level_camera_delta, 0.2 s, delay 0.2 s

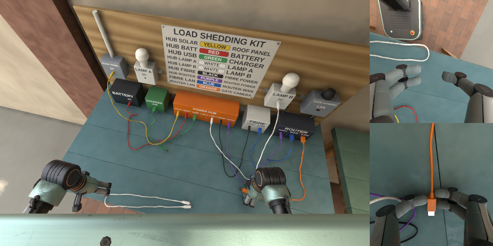R 270 818 154, 0 100 0, -34 0 -94, 12, tips 0 -15 129, 12 13 130, -12 15 130. L -339 740 143, 0 100 0, -100 0 0, 36, tips 0 27 129, 12 -26 130, -12 -26 130. Base. Head 0 58. Camera 817, 0 85 52, 100 0 0

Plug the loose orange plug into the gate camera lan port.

R500503499500500500501t500497501i500494501m500501501 L500500500500500500501t500500500i500500500m500499500 B500500500 E499499
